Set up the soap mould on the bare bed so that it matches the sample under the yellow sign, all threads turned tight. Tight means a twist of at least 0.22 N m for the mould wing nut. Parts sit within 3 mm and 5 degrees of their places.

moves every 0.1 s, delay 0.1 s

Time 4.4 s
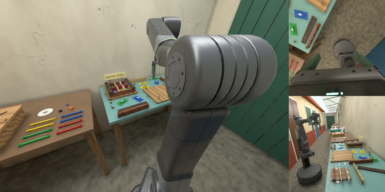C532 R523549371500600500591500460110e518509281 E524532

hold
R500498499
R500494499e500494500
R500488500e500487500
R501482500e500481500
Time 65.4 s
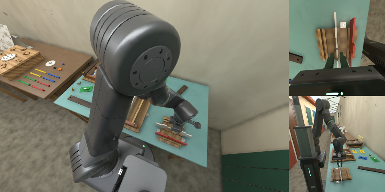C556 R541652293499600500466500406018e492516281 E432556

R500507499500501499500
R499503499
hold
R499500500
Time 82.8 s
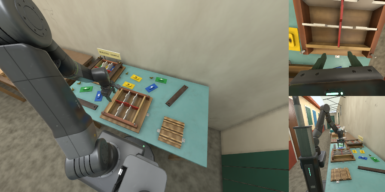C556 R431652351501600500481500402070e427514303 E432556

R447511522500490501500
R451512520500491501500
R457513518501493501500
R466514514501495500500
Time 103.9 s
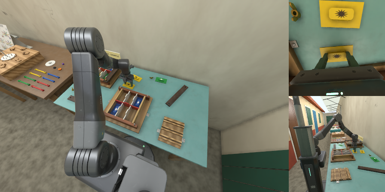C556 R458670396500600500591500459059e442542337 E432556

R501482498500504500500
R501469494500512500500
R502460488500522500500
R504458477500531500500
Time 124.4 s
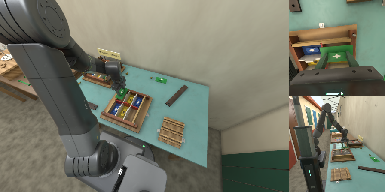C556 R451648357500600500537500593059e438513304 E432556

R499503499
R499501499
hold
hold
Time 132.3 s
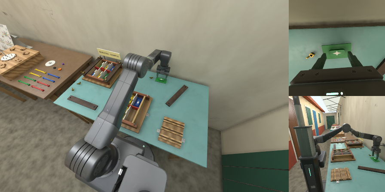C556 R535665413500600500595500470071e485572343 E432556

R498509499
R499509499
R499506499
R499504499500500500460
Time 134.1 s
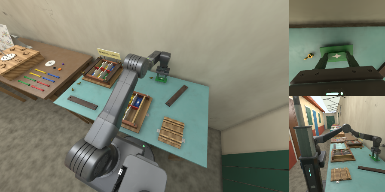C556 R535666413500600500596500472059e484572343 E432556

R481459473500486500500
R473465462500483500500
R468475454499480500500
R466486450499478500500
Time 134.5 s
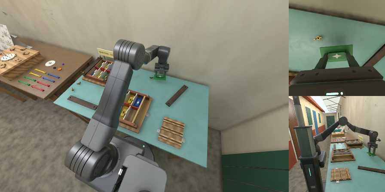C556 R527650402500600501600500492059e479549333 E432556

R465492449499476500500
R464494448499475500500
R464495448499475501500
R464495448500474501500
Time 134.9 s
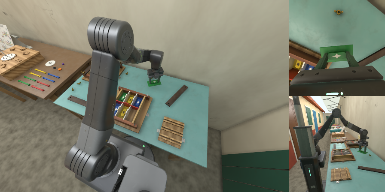C556 R513645380501600500596499528059e470529320 E432556

R465495448500474500500
R465495448499475500500
R465496449499476500500
R464496449500476500500
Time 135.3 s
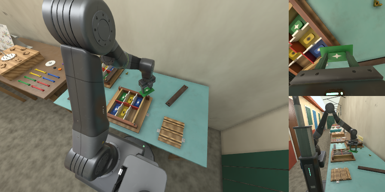C556 R498643357500600500578500563059e462516306 E432556

R464495448500478500500
R465496449499480500500
R468499452499483501500
R471502456499486501500
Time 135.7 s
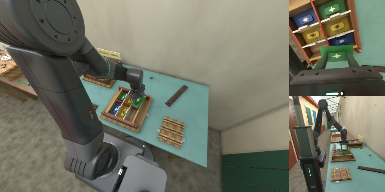C556 R482642334501600500552499585059e453507290 E432556

R477507466500490500500
R483513477500493500500
R491514488
R497511496
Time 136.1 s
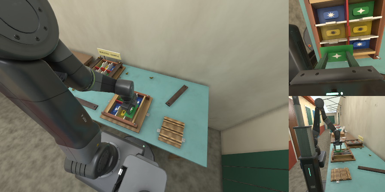C556 R472645319500600500537500593059e449504284 E432556

R500507499
R500504500
hold
hold
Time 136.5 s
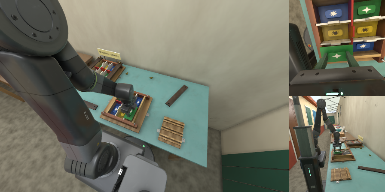C556 R472649318500600500537500593059e449506288 E432556

hold
hold
hold
R500500499
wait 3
R499501499500499500500
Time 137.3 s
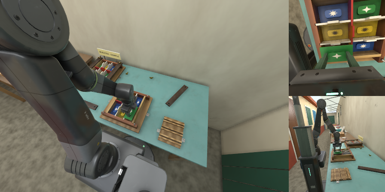C556 R472649318500600500537500593059e449506288 E432556

R499502499
R499506499500499500500
R499510499
R499512499
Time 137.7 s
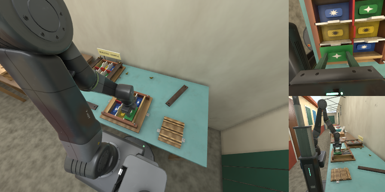C556 R472652318500600500535500594059e450507291 E432556

R499511499
R499508499
R499504499
hold
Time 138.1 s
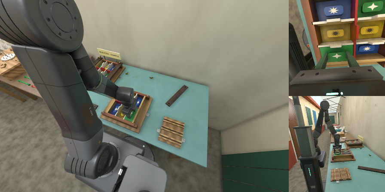C556 R472656318500600500535500594059e451509297 E432556

hold
R500509500
R500518500
R499521500
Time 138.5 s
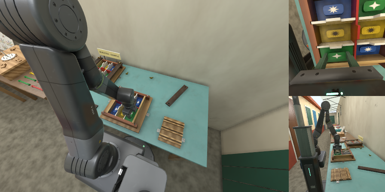C556 R472659318500600500535500594059e452511299 E432556

R499518499
R499512499
R500507499500500500510
R500503499500500500509
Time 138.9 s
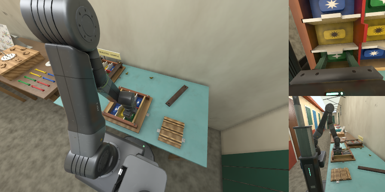C556 R472666318500600500535500594059e453517309 E432556

hold
hold
hold
R499499499
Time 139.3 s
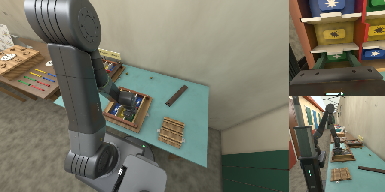C556 R472666318500600500535500594068e454517310 E432556

hold
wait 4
R499491499
R499482499
R499473499
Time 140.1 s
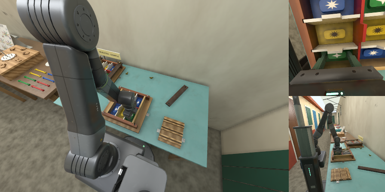C556 R472664318500600500535500594068e453516308 E432556

R497469500500500500488
R485470504
R470475509
R455484513
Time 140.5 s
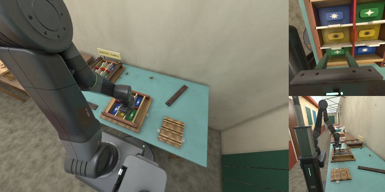C556 R467651320500600500535500594056e448507293 E432556

R446493515
R442499516
R442501516
R442501517
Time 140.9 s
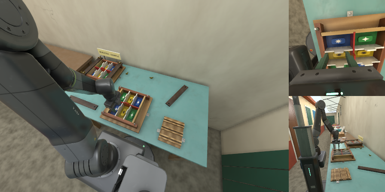C556 R444648326501600500535500594056e436506288 E432556

R442501517
R442502516
R442502516
R442501517
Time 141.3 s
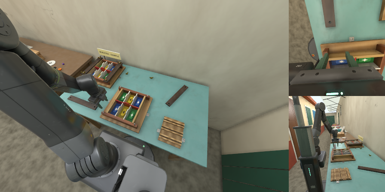C556 R419649334501600500535500594056e424508290 E432556

R442501517
R442502516
R443503516
R443506517
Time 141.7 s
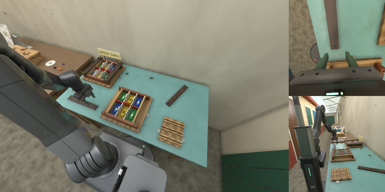C556 R394649341501600500535500594056e411512292 E432556

R445510516
R452518514
R461524511
R475527507
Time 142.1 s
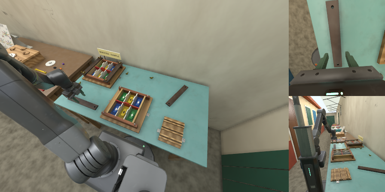C556 R371655348501600499535500594056e398521298 E432556

R488526503
R496520500
R499513500
R500507499
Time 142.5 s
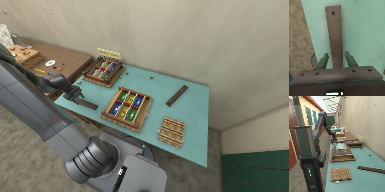C556 R366665349500600499535500594056e389529303 E432556

R501503499
hold
hold
hold
hold
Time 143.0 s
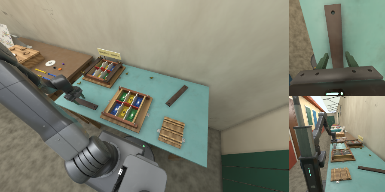C556 R366667349500600500535500594056e388530304 E432556

hold
R501499499
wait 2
R501503498
R501507498
R501508499
R501507500
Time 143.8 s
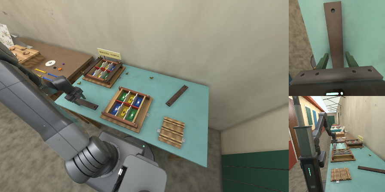C556 R366669349500600499535500594056e388531305 E432556

R501505499
R500504499500500500460
R500502499500500500460
R500500499500500500460
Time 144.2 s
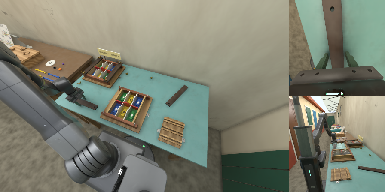C556 R366672349500600499535501594056e386533306 E432556

hold
R501499499501500500460
R501499499501500500490
R501498499500501500490
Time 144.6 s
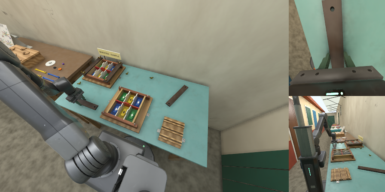C556 R366672349500600500535500594043e386533306 E432556

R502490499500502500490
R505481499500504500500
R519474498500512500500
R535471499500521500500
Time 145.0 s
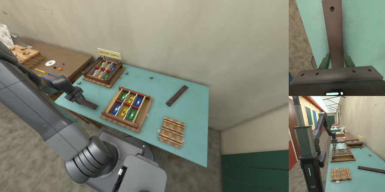C556 R368666349500600500541500591043e389530304 E432556

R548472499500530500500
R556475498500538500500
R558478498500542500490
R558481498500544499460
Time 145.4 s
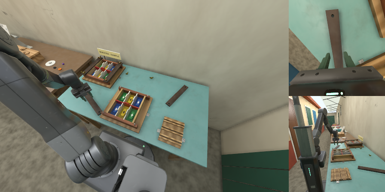C556 R390655349499600500580501560038e403520301 E432556

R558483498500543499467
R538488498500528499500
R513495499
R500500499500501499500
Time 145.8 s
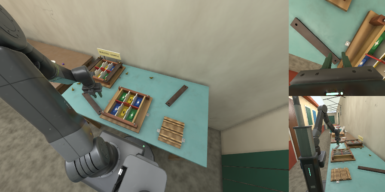C556 R409648349500600500599500514020e417513298 E432556

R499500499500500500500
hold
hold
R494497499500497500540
